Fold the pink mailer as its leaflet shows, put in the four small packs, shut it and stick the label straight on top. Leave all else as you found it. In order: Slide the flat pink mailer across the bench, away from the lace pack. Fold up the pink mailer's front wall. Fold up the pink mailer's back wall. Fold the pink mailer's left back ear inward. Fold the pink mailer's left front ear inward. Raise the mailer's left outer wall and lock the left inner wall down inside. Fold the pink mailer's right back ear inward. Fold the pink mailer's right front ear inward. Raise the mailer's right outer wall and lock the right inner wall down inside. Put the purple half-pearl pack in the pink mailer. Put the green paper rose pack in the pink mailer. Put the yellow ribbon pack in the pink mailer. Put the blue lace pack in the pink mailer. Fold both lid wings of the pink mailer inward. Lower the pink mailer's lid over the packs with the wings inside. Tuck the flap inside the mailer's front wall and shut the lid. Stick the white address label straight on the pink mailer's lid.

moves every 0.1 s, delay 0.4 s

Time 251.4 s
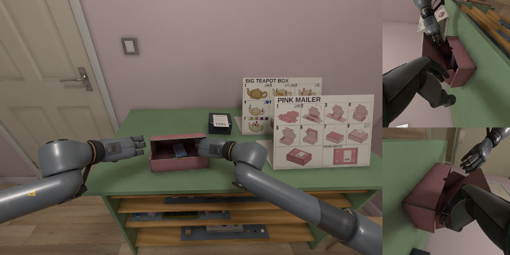C535 R511607370487547588401488492000t517530623i523543622m506546624r486563620e607596272 L443599354484570570405507471045t517484624i526422625m506422624r484413621e373553245

L535487523481499500500r500504500
L534492520482499500500r500503500
L530498516483499500500r500502500
L524504512486500500500
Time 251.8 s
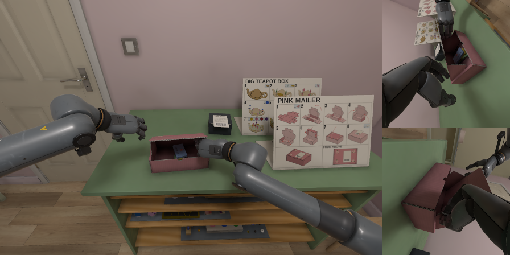C535 R512607370487547588401488492000t517530623i523543622m506546624r486563620e607597272 L445591364482586547407500464045t517484624i526422625m506422624r484418621e378557264

Rt505519494m500493495 L516513505492500500500
L507520498497500500500
L501515497
hold
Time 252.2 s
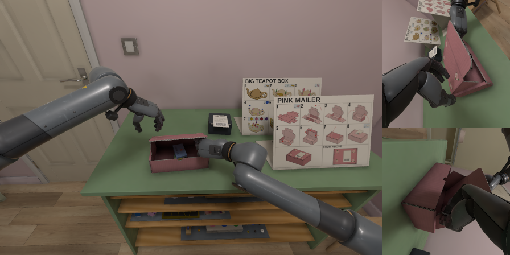C535 R511607370487547588401488492000t517530623i523543622m506546624r486563620e606597272 L460588372482596520407490465045t517484624i526422625m506422624r485421621e394558287

L500501500
hold
hold
hold
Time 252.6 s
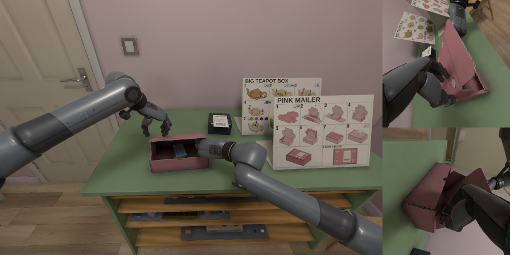C535 R512607370487547588401488492000t517530623i523543622m506546623r486563620e606597272 L464594372482598513407487466045t517484624i526422625m506422624r485422621e398561290

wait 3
Rt503512497i500496499m500495498
Rt501502500i500499500m500499500 L500501501
Rt500499500i500501500m500501500r500501500
Rt500499499i500501500m500501499r500502500 L500501500
Rt500498499i500502500m500502499r500503500
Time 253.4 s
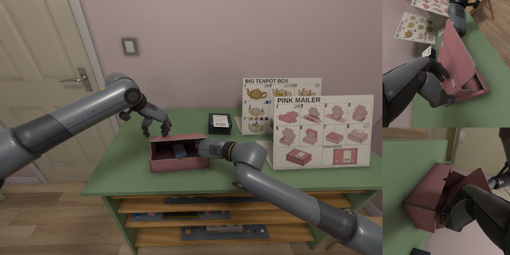C535 R511607370487547588401488491000t517530623i523543622m506546623r486563620e606596272 L464594372482598513407487466045t517484624i526422625m506422624r485422621e398561290

Rt500498500i500502501m500503500r500503500
Rt500494501i501512502m500509501r499506500
Rt500490501i502521502m500514501r499514500
Rt500486500i502523501m500518501r498521500
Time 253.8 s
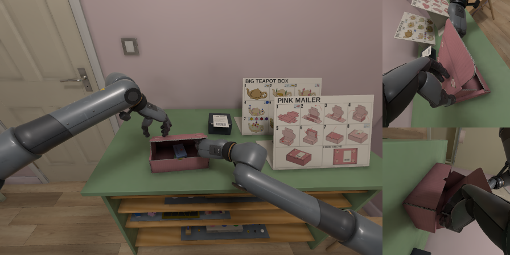C535 R512608370487547587401488492002t516528623i523546623m506548623r486564620e606596272 L464595372482598513407487466045t517484624i526422625m506422624r485422621e398561290

Rt500484500i502519500m500518500r498520500
Rt500483500i502520500m500518501r498523498 Li500500501
Rt501483501i502520500m500519501r498524497 L500501500500500500500
Rt501486500i502521499m500522500r497529494 Li500499501
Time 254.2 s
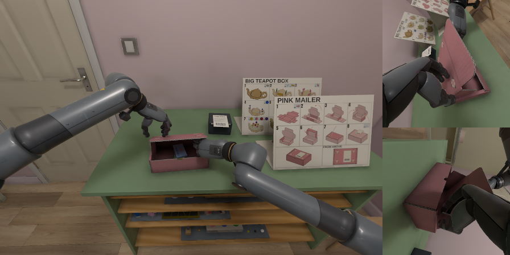C535 R512608370487547587401488492023t516520624i525561625m506559624r485574621e606596272 L464594372482598513407487466045t517484624i526423624m506422624r485422621e398561290

Rt500486498i502516499m500520499r498522495 Li500498500
Rt500492498m500513499r499514496 Li500497500
Rt500497499r499510496 Li500497500
Rt500502500r499506498 Li500497500
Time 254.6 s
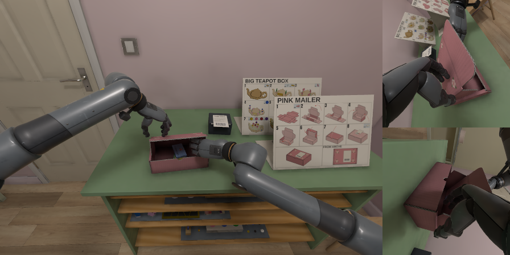C535 R512608370487547587401488492070t517499624i527587625m506583625r482603619e606596272 L464594372482598513407488466044t517484624i526425625m506422624r485422621e398561290

Rt500503501r500502500 Li500496500
R503495494499499499500t500503501r500498501
R509486479498498497500r500495503
R519482471496498497500r501491504
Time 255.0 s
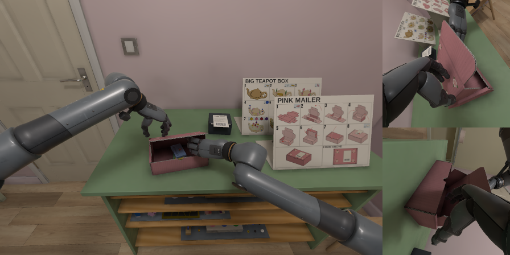C535 R512608370487547587401488492093t517490623i528599624m506600624r481622615e606596272 L464594372482598513407488466044t517484624i526424625m506422624r485422621e398561290

R531488479492499499500r501488505
R536494492489502502500r501490503
R531495503487505505500r501492502
R521495506487507506500r501494501 Li500501500
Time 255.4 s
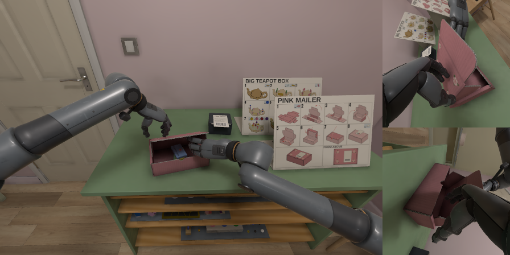C535 R514604364487549586401491490090t517493624i528599624m506600624r481619617e610592270 L464595372482598513407488466046t517484624i526421625m506422624r485422621e398561290

R511494506488510507500r500495500 L499500500
R505494504488511509500r500496500 L499502500
R503494503489512509500r500496500 L500510501
R502494504489512509500 L500517501i500501500
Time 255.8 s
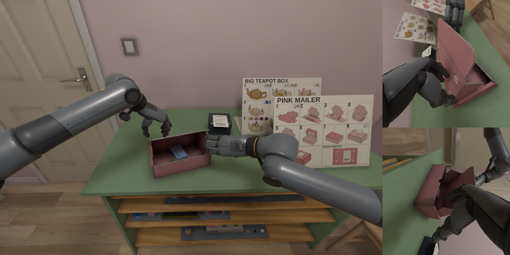C535 R528601362488562578401485496089t517494624i528599624m506600624r482607621e620575264 L464595372482598513407487466046t517484624i526421625m506422624r485422621e397561290

R501493505489511509500 L499520502e499505499
R500492505489511509500 L500520502e500504500
R500493504489512509500 L500518501
R501492504490512509500 L500517501
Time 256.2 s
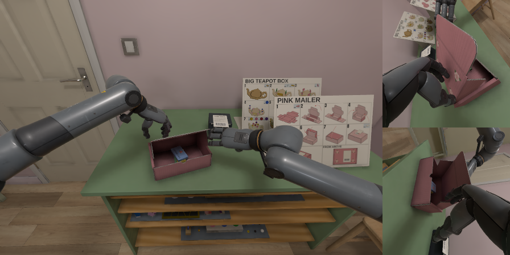C535 R530599363491574567405474516089t517494624i528599624m506600624r483601621e620575265 L464597372482598513407488466045t517484624i526422625m506422624r485422621e398562290

R501493504490511509500 L500515501
R501492504489511509500 L500513501
R501493504489511509500 L500512501
R501493505489512509500 L500510501
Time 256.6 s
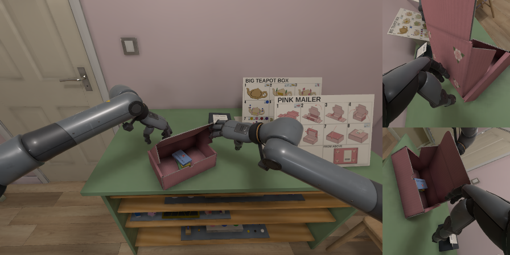C535 R531595364491583555414465537089t517494624i528599624m506600624r483600621e618579267 L464605373482598513407487466045t517484624i526423625m506422624r485422621e397564290

R501492505489512509500
R501492504489511509500
R501493504490511509500
R501494503492510507500
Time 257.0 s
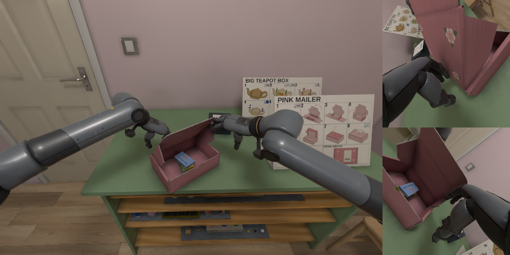C535 R531592366487590542427462557089t517494624i528599624m506600624r483600621e616581270 L464611373482598513407487466045t517484624i526423625m506422624r485422621e398566289

R500497502496505504500
R500499501499501501500
hold
hold
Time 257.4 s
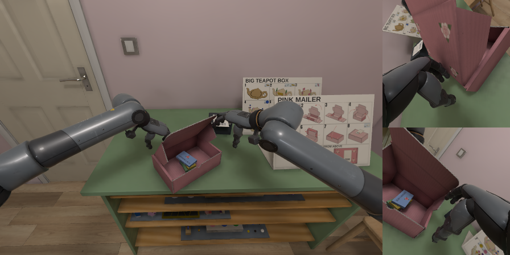C535 R531589367480593530444464575089t517494624i528599624m506600624r483600621e613583273 L464611373482598513407487466045t517484624i526423625m506422624r485422621e398567289

R500500499
R500500498t500501500i500497500m500498500r500498500 L499499500t500501500i500498500m500498500r500499500
R508507487502499501500t500505500i499494500m500495500r500495500 L496484505t500507500i501493500m500493500r499493500
R518515473504497503500i499494500m500494500 L491464512t500513500i501488500m500488500r499488500
R514516469504497503500i499494500m500494500r500495500 L488452513t500517500i501484500m500484500r499485500
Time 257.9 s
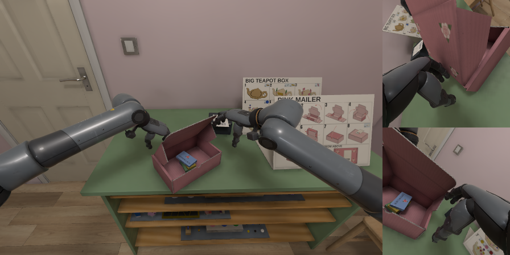C535 R531589368479594528447465577089t517494624i528599624m506600624r483600621e613583274 L464611373482598513407487466045t517484624i526423625m506422624r485422621e398567289

R501512474503498502500t500503499i499494500m500495500r500495500 L488450510t500516500i501485500m500483500r499487500
R487509481t500504500i499494500m500495500r500495500 L489457508t500517498i502484499m500483500r499484500
R479508485500499500500t500505500i499494500m500495500r500495500 L491465507499500498500
R476507486t500506500i499494500m500495500r500495500 L495479504496502493500i501494499r499492500e504490504
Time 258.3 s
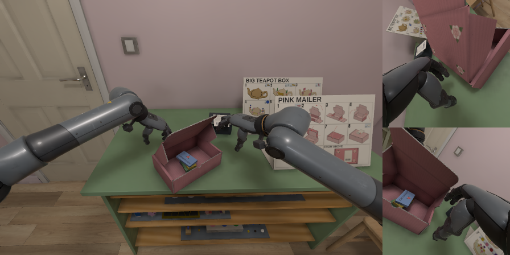C535 R535592362477592530446462575080t517498624i528594624m506596624r483596621e618584265 L462604376482598513407488466058t517490624i527416625m506416625r484415621e399564290

R477506487500500501500i499494500m500495500r500495500 L500493501493503488500m500498500
R476505487t500505500i499495500m500495500r500495500 L502500500492504485500
R475505487t499505500i500495500m500495500r500495500 L502504499491504484500
R475506486501500500500t499505500i500495500m500495500r500495500 L504506499490504484500
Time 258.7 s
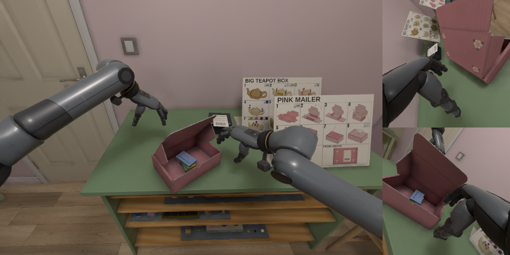C535 R531596353474591532445459573069t517502624i527586624m506589624r484590621e618588258 L457585380484598513407489466096t516511623i529396624m506395625r482396621e401556293

R476506487t500505500i500495500m500495500r500495500 L506507498490504484500
R478506490t500504500i500495500m500495500r500495500 L507508498491504484500
R480506493t500504500i500496500m500495500r500495500 L508509498491504484500
R484506497t500504500i500496500m500495500r500495500 L508510497491504484500
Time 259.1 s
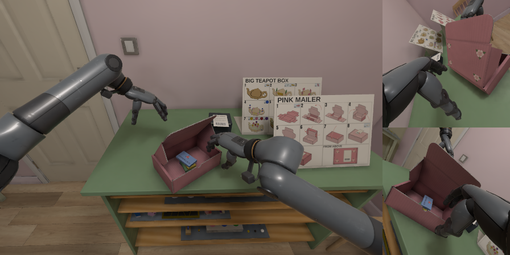C535 R520599347474591532446458573056t517508624i527580625m506583624r484584621e614595261 L458584380505600501404505472096t516513622i529395624m506393625r482393621e403558295

R488506501t500504500i500496500m500495500r500495500 L508509496491504484500
R489507503t500505500i500496500m500495500r500495500 L506506497494503489500
R490507504t500505500i500496500m500495500r500495500
R491507504t500505500i500496500m500495500r500495500
